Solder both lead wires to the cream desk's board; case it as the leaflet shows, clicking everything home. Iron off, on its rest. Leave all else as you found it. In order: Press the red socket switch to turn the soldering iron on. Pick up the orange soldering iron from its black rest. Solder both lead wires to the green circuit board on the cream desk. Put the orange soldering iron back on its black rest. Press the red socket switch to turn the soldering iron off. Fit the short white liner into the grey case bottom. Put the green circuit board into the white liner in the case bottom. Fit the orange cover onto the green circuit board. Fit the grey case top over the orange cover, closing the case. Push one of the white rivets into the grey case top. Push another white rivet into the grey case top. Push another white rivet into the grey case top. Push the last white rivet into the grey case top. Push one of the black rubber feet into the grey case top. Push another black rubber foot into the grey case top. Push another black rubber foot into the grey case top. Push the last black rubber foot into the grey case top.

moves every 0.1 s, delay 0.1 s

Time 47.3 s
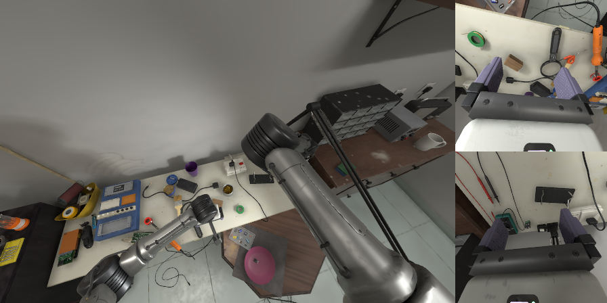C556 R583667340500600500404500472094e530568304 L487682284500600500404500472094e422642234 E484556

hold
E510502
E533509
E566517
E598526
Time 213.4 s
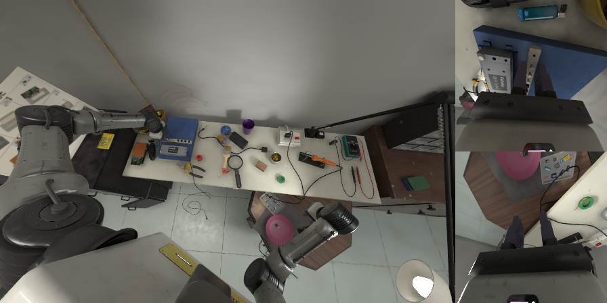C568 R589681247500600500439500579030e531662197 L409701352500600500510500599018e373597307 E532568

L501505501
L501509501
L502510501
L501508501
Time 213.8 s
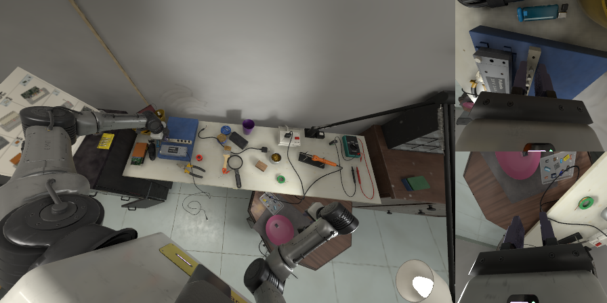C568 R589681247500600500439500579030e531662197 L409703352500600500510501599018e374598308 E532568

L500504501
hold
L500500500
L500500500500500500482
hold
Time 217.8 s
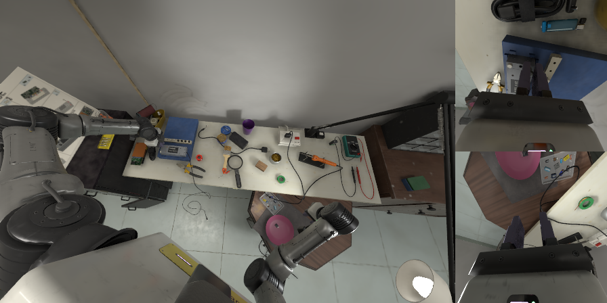C568 R589681247500600500439500579030e531662197 L406701341500600500510501599008e368593304 E532568

L500510500
L500509500
L501509500
hold
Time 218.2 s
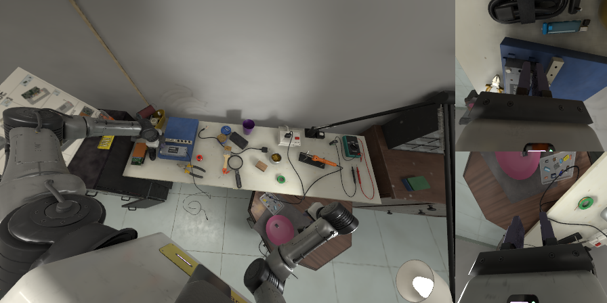C568 R589681247500600500439500579030e531662197 L406704341500600499510501599008e369595304 E532568

hold
L501505500
L501502500
L501499500
L501497500
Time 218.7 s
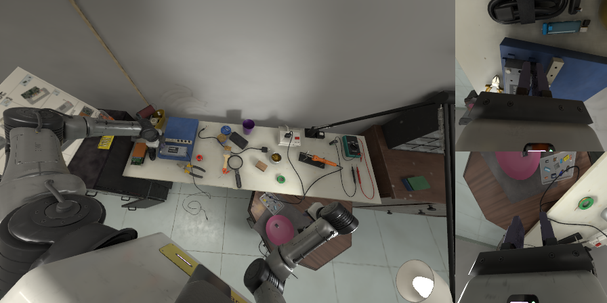C568 R589681247500600500439500579030e531662197 L405704341500600499510501599008e369595304 E532568

hold
hold
L500501500
L500503500
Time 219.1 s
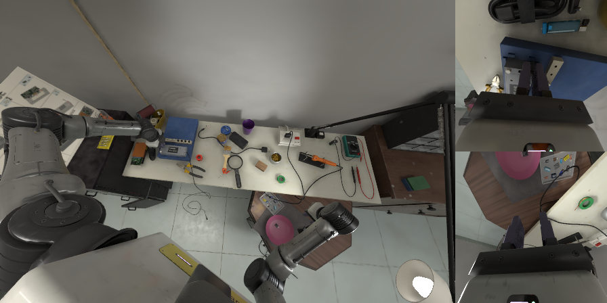C568 R589681247500600500439500579030e531662197 L406703341500600500510500599008e369594304 E532568

hold
hold
hold
L501501500500500500510
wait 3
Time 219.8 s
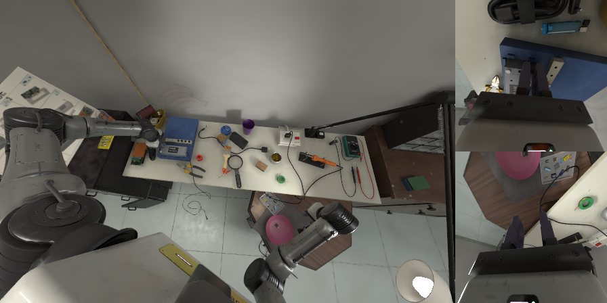C568 R589681247500600500439500579030e531662197 L405704341500600500510500599008e369595304 E532568

hold
hold
L500498500
L500494500
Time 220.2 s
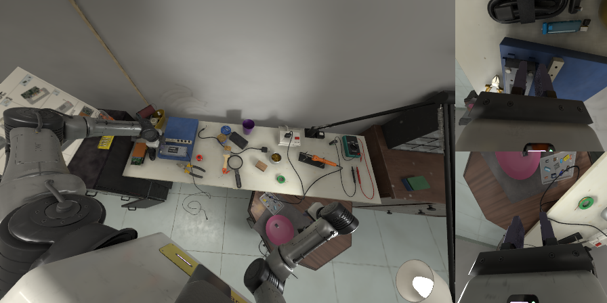C568 R589681247500600500439500579030e531662197 L406704341500600500510500599018e369595304 E532568

L502492503
L507493509
L513497515
L519500520
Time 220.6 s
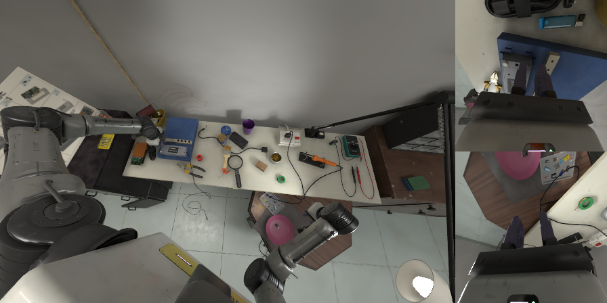C568 R589681247500600500439500579030e531662197 L408701344500600500510500599018e369594304 E532568

L518501520
L513500515
L507500508e507502506
L503500503
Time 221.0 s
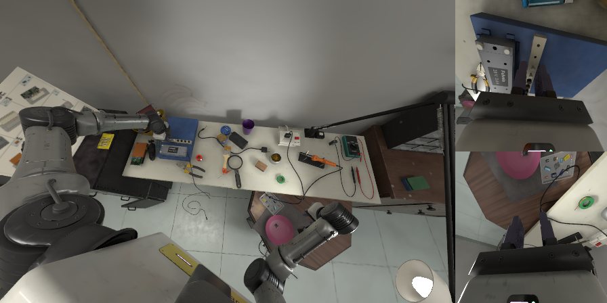C568 R589681247500600500439500579030e531662197 L414701351500600500510500599018e374598307 E532568

hold
hold
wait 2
L501504501
L501508501
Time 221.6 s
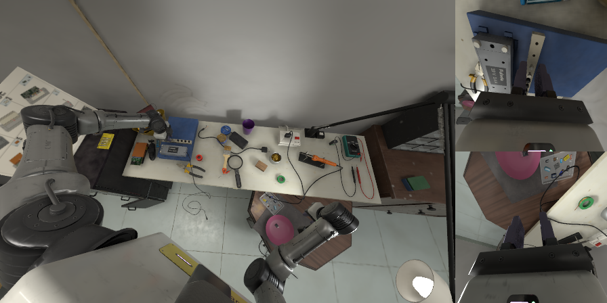C568 R589681247500600500439500579030e531662197 L415701352500600500510500599018e375598309 E532568

L501510501
L501509501
hold
L500501500
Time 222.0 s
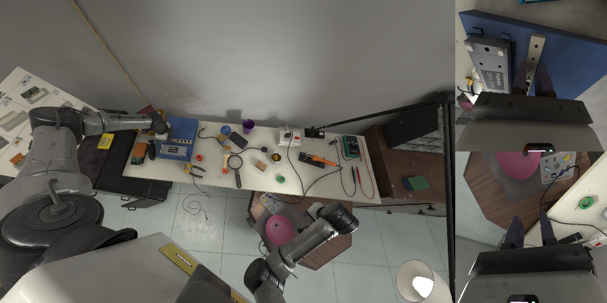C568 R589681247500600500439500579030e531662197 L415705352500600500510500599018e377601309 E532568

L499500500500501500482
hold
L500500500
hold
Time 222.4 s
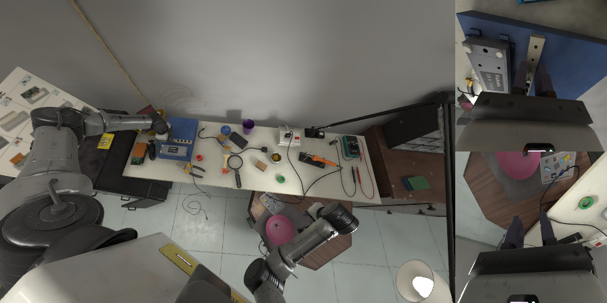C568 R589681247500600500439500579030e531662197 L415705352500600500511500599018e377601309 E532568

hold
hold
hold
hold
L500493500
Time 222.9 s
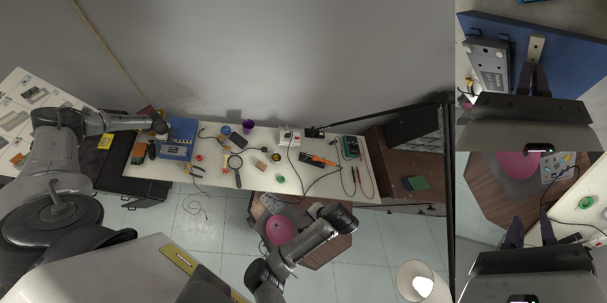C568 R589681247500600500439500579030e531662197 L415705352500600500511500599008e377601309 E532568

L500486500
L501481499
L505481495
L513487486
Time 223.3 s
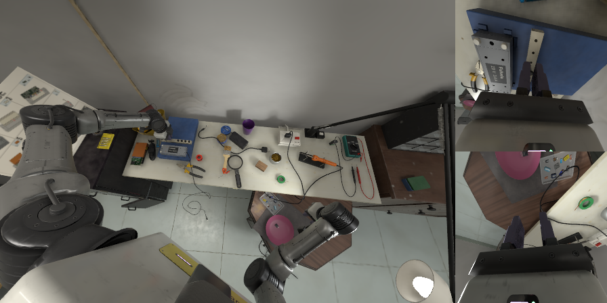C568 R589681247500600500439500579030e531662197 L416699352500600500511500599008e375598308 E532568

L522496477
L529500468
L534500463
L533500465
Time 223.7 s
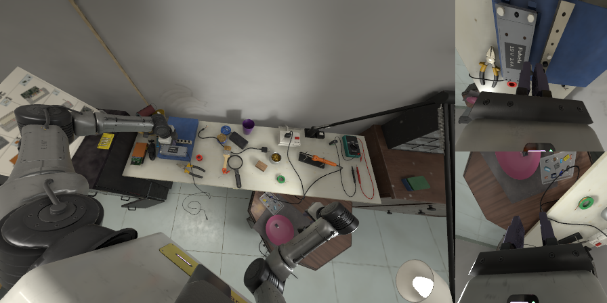C568 R589681247500600500439500579030e531662197 L426696340500600500511500599008e373596308 E532568

L529501470
L521502478
L512502487
L505501494
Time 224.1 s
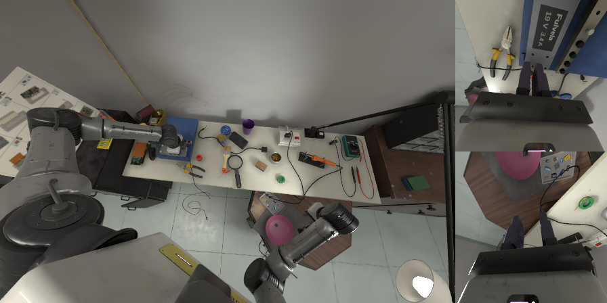C568 R589681247500600500439500579030e531662197 L437697329500600500511500599008e376600308 E532568

hold
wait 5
L500502501
L501504501
L501505500
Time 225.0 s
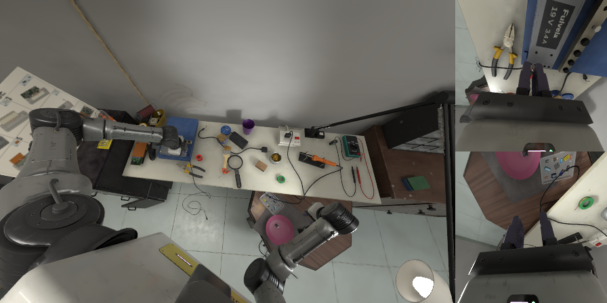C568 R589681247500600500439500579030e531662197 L438697328500600500511500599008e376601308 E532568

L500504500
hold
L500501500
hold
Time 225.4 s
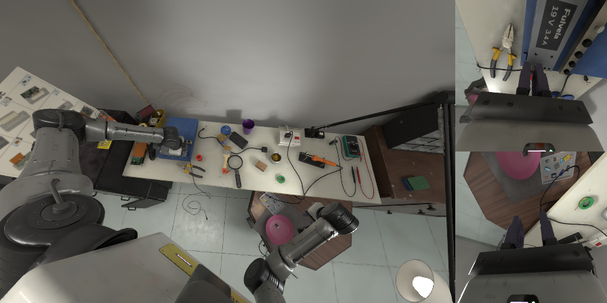C568 R589681247500600500439500579030e531662197 L438699328500600500511500599008e377602308 E532568

hold
L500504500
L500508500e504501503
L500511500e506504503
L500511501
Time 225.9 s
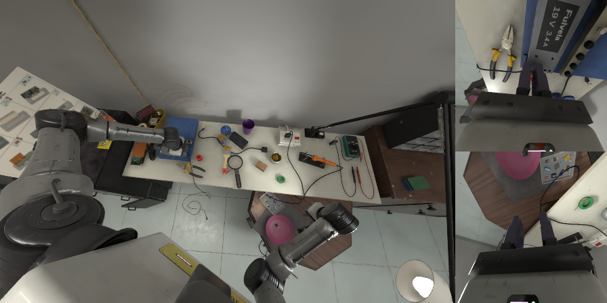C568 R589681247500600500439500579030e531662197 L438701328500600499511501599008e378603309 E532568

L500511500
L500509500
hold
hold
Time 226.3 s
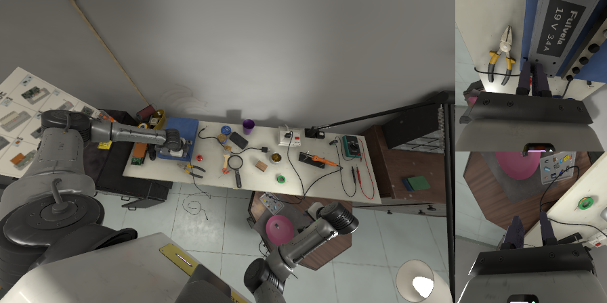C568 R589681247500600500439500579030e531662197 L438704328500600499511501599008e379604309 E532568

hold
L500505500
L500502500
L500499500
L500497500
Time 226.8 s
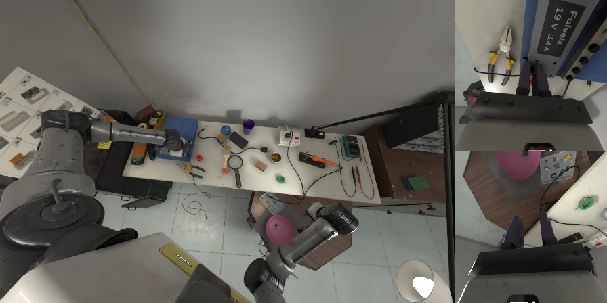C568 R589681247500600500439500579030e531662197 L438704328500600500511500599008e379604309 E532568

hold
hold
L500500501
L500502501
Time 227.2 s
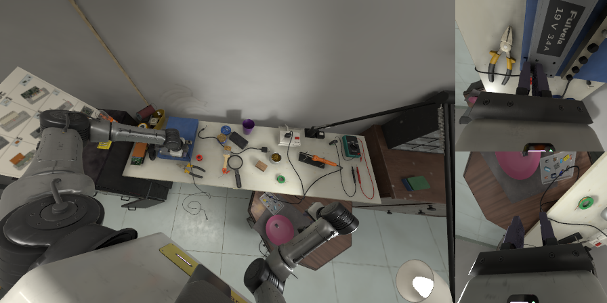C568 R589681247500600500439500579030e531662197 L438703328500600499511501599008e379604309 E532568

L500503500
L500501500
hold
hold
L500501500500500500510
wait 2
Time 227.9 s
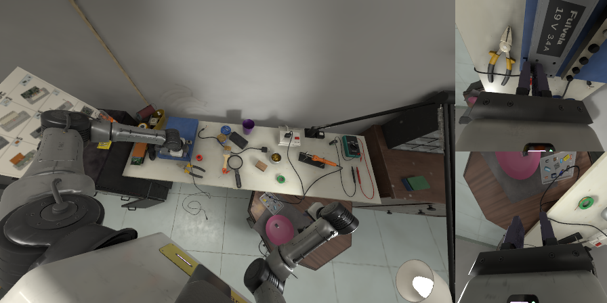C568 R589681247500600500439500579030e531662197 L438704328500600500511500599008e379604309 E532568

hold
hold
hold
L500498502
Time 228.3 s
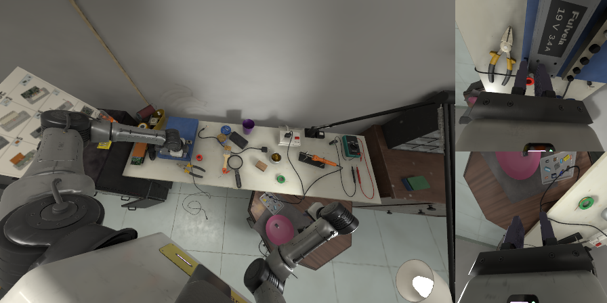C568 R589681247500600500439500579030e531662197 L438704328500600499511501599017e379604309 E532568

L500493502
L496491506
L489494514
L482498523
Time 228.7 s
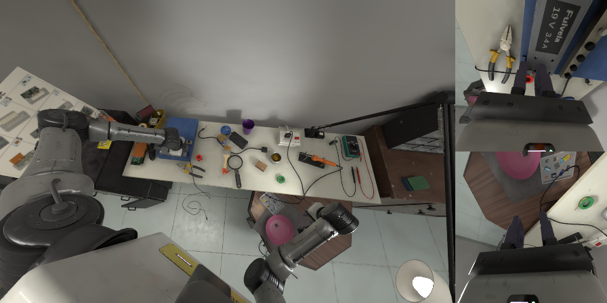C568 R589681247500600500439500579030e531662197 L437701329500600500511500599018e378603309 E532568

L476500530
L473500533
L473500534
L477500529
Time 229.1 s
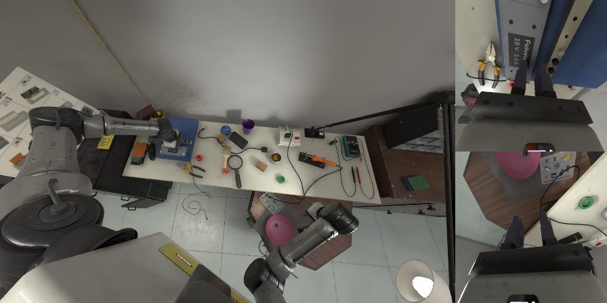C568 R589681247500600500439500579030e531662197 L428701341500600499511501599018e376600309 E532568

L485500520
L492500511
L497500504
hold
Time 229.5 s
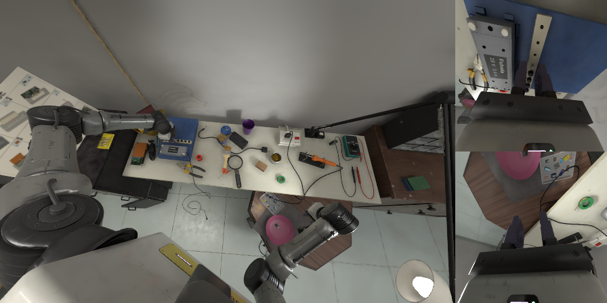C568 R589681247500600500439500579030e531662197 L420701351500600499511501599018e377600309 E532568

hold
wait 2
L500505501
L501509501
L502510501
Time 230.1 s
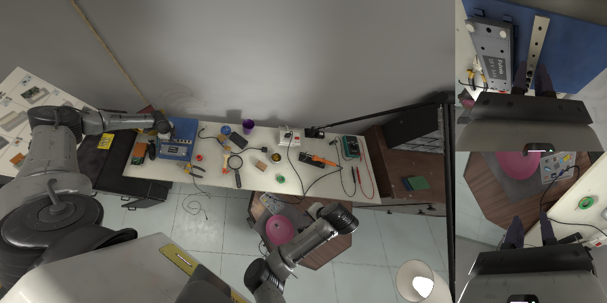C568 R589681247500600500439500579030e531662197 L420702351500600500511500599018e377600309 E532568

L501508501
L500505500
hold
L500500500
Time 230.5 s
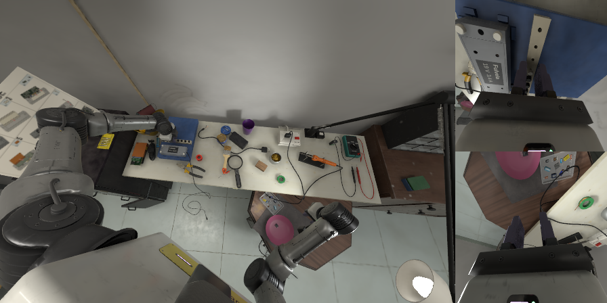C568 R589681247500600500439500579030e531662197 L421705351500600500511500599018e379602310 E532568

L500500500500500501482
hold
hold
hold
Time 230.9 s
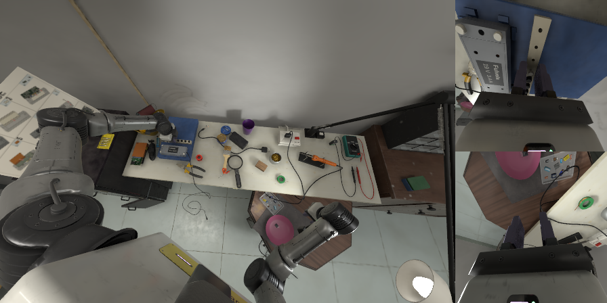C568 R589681247500600500439500579030e531662197 L421705351499600499511501599014e379603310 E532568

hold
hold
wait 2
L500495500
L500489500
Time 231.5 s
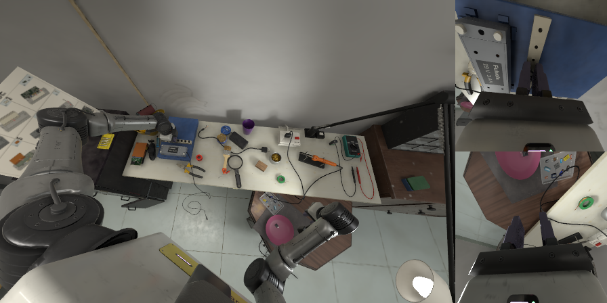C568 R589681247500600500439500579030e531662197 L421705351499600500511501599008e379603310 E532568

L500483500
L502480499
L508485495
L515493489
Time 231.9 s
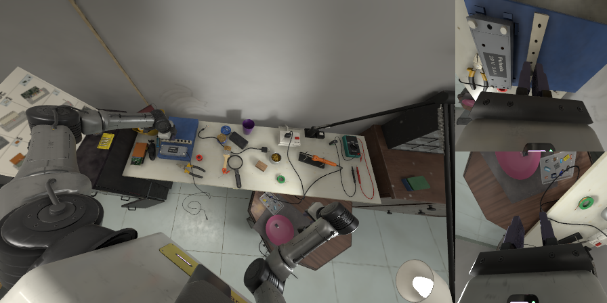C568 R589681247500600500439500579030e531662197 L421698351499600500511500599008e376599309 E532568

L524498482
L531500477e506503504
L530501477
L525500482
